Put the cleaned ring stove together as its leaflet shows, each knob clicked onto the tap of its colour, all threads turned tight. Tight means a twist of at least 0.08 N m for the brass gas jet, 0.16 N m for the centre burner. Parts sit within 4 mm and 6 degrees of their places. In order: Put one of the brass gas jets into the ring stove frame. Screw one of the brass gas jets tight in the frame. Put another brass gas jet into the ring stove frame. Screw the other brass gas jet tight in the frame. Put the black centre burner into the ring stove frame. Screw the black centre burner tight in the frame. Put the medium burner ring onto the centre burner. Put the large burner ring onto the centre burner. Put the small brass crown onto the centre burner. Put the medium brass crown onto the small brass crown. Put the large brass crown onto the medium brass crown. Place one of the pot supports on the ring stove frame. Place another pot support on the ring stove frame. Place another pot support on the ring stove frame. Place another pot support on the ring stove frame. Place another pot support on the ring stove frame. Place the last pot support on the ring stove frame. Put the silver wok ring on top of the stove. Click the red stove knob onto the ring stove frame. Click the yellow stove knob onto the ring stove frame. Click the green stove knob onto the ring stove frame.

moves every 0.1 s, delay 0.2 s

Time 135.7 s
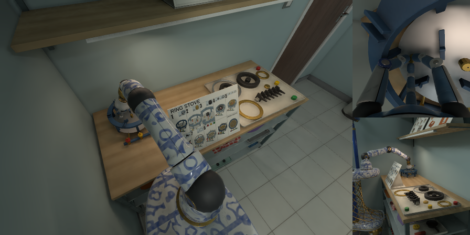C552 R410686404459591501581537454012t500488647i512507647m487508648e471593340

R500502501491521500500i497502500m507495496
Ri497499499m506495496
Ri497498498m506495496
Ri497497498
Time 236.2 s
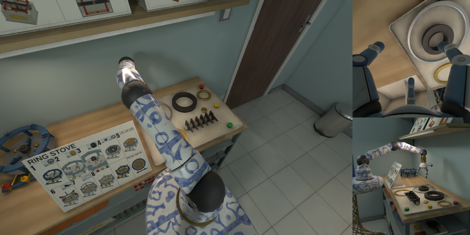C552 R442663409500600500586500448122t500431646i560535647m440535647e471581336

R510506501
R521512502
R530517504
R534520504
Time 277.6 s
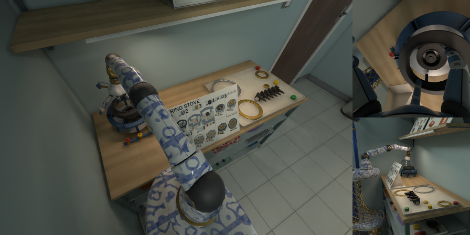C552 R420656391485595473549530582142t500391627i557557646m445557646e475588341

R501489501
R502493501504500499500m431502442
R502499501
R502502501i567503442
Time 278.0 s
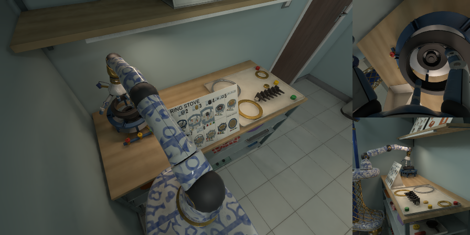C552 R420655392485595474549530582142t500391627i557557646m445557646e475587341

R501502501i567503441m431502441
hold
Ri567503441
hold
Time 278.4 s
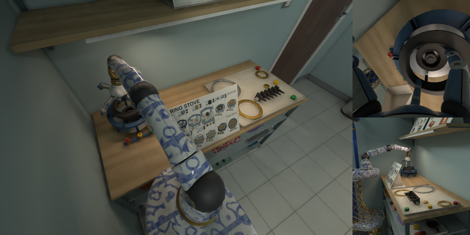C552 R421658392485595474549530582142t500391627i557557646m445557646e475588341

hold
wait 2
Ri567503442
Ri567503442m431502442
hold
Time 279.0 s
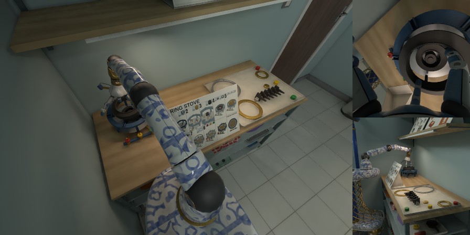C552 R421657392485595474549530582142t500391627i557557646m445557646e475587341

Ri567503441m431502441
hold
Ri567503441
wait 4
Ri567503442
R501496500503500498500i567503442m431502442
R501496502504500498500
R500497502504500498500i567503441m431502441
R500498501
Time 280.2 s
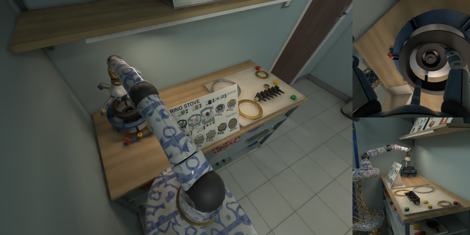C552 R421658392485596475549529582142t500391627i557557646m445557646e475587341

R500500500
R501500500i567503441
R501500501
R501500500i567503441
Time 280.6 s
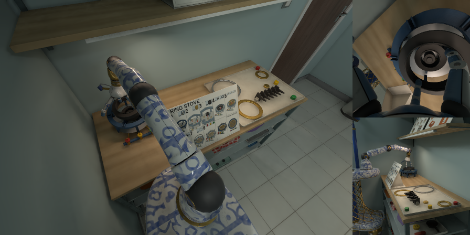C552 R420659392486596476549528582142t500391627i557557646m445557646e475588341

R501500500m431502441
R501501500
R501501501i567503441
R500501501
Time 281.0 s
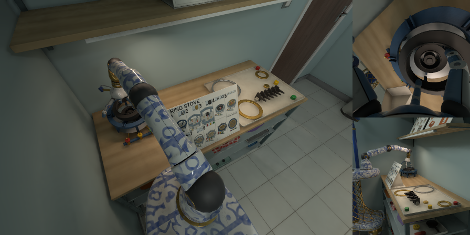C552 R421662392486596476549528582142t500391627i557557646m445557646e475588341

R500500500i567503441
R501500500
R501500500i567503441m431502441
R501501500
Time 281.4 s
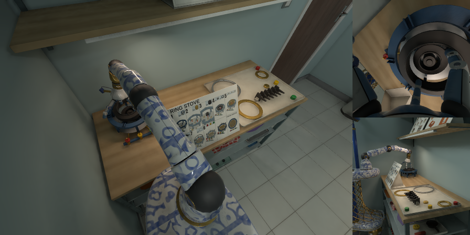C552 R421664393486596476549528582142t500391627i557557646m445557646e475590341

R500501500i567503441
R501501500
R501500500i567503441
R501500500
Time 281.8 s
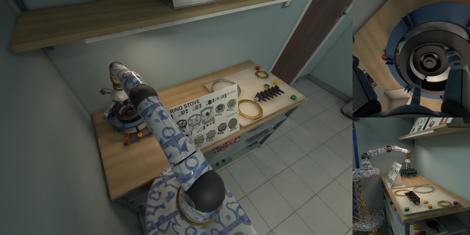C552 R421667393486596476549528582142t500391627i557557646m445557646e474591341

R500500501i567503441m431502441
R500501501
R501501500i567503441
R501501500
